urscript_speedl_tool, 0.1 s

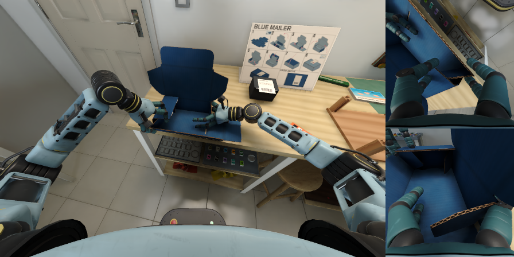R 37 438 421, -88 34 33, 34 -1 94, 97, tips 19 -56 131, 19 58 131, -19 54 132, -19 -62 130. L -137 395 336, 34 90 26, -77 43 -47, 49, tips 18 38 131, 19 -26 129, -19 -44 128, -19 38 131. Base. Head 0 53. Camera 1267, 0 79 61, 100 0 0

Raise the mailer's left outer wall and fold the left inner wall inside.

speedl(in_tool([0.013, 0.045, -0.025, -0.02, 0.08, 0.18]), a=5) # right
rq_move(75) # right
set_thumb([0.000, 0.000, 0.000]) # right
set_index([0.000, -0.013, 0.001]) # right
set_middle([0.000, 0.000, 0.000]) # right
set_ring([0.000, 0.013, 0.001]) # right
speedl(in_tool([0.043, -0.015, -0.097, 0.43, -0.21, -0.10]), a=5) # left
rq_move(111) # left
set_thumb([0.000, 0.000, 0.000]) # left
set_index([0.000, 0.000, 0.000]) # left
set_middle([0.000, 0.000, 0.000]) # left
set_ring([0.000, -0.010, 0.000]) # left
set_base([0.000, 0.000, 0.00])
set_head([0.00, 0.00])
